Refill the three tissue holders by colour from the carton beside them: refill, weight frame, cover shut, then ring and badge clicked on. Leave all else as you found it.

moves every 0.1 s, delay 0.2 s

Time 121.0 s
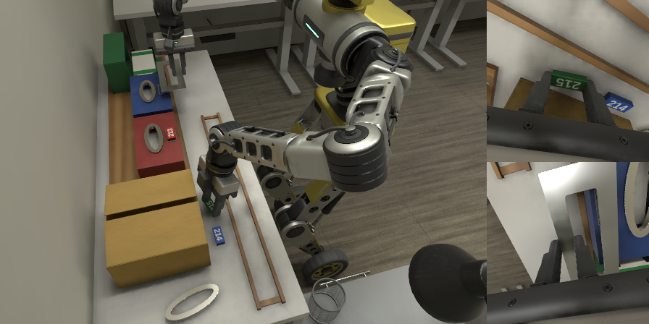C547 R446652486500600500403500475019e478589550 L477676374479597488551500414043e539593338

R460497548e505500507
R461500547e502503503
R468507539e498506499
R475514530e498507498
R485518517e497506497
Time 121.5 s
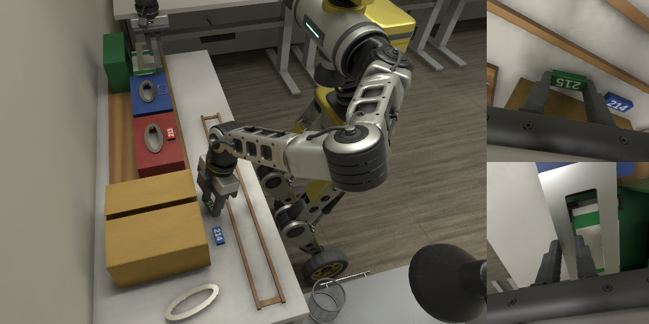C547 R424650513500600500403500474019e481591556 L477676374479597488551500414043e539593338

R493519507
R498512501
hold
hold
R500499500
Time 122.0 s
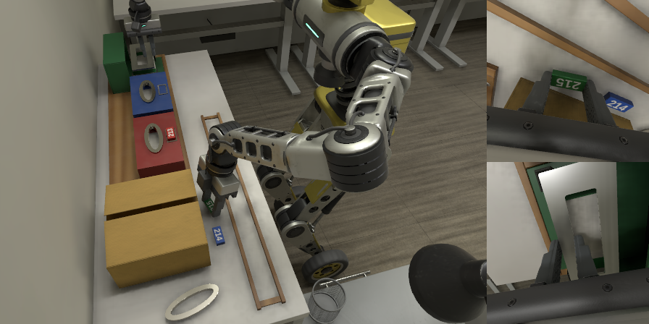C547 R416658522499600501403500474019e480594555 L477676374479597488551500414043e539593338

R500500500 L500499500
R500506500499500499500 L500492502
R501511501 L499486505
R501512501 L496490514500501500500
R500509500 L492496526500502500500
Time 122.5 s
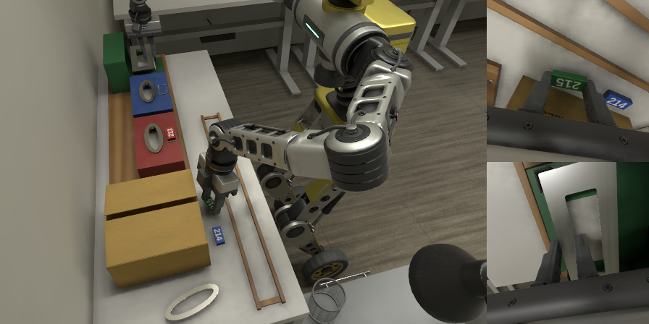C547 R416660522500600500404500474019e480595555 L477674375479597488551500414043e539593338

R500505500 L488498541500503500500
L485499553500504500500e459496528
R500500500 L484499559500506500500e457496534
L484498560500506500500e459500538
L484498560501506500500e463500541
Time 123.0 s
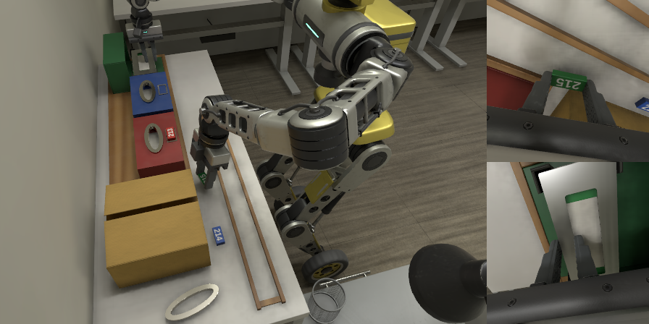C547 R416663522500600500404500474019e479596555 L471672395478597488546500411043e526591347

L483498560501507500500
L483498560500507500500
L484498560500506500500
L484498560500506501500
L484499559501506501500e482506552
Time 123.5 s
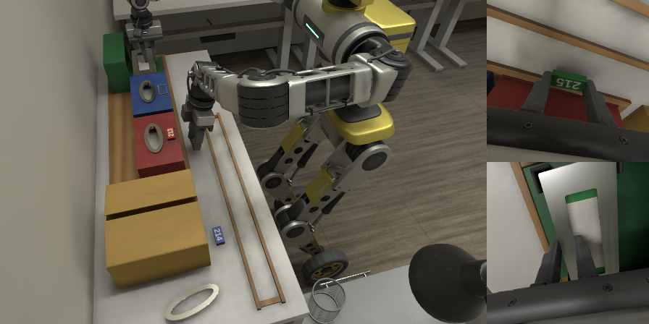C547 R416664522500600500404500474019e479596555 L462671429478597491535500406043e506592370

L486502553501505501500
L487503543500503501500
L491505530500502500500
L495507519
L497510511501501501500
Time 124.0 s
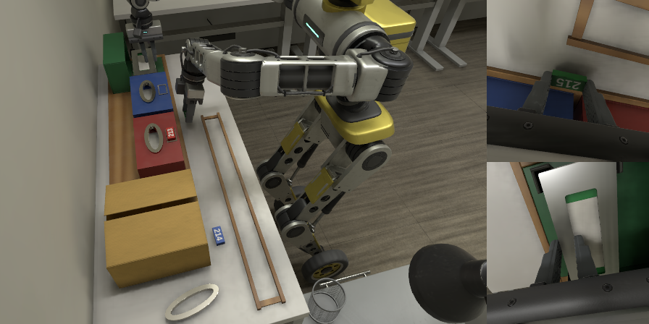C547 R416664522500600500404500474019e479596555 L454672457477597493527500404043e497596397

L498512506
L499508502500500500500
hold
hold
hold
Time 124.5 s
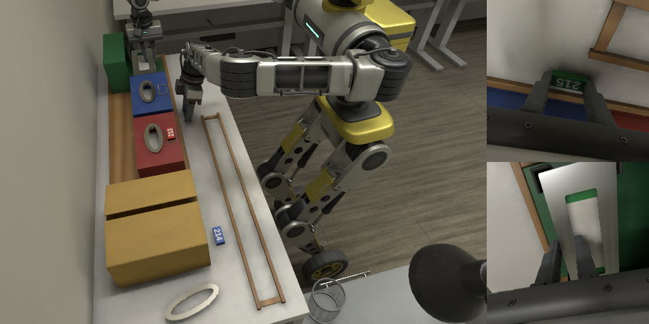C547 R416664522500600500404500474019e479596555 L453676462476597494526500403043e496601404

hold
R500500500500500500510 L500500500500500500510
R500500500500500500508 L500500500500500500508
hold
hold
hold
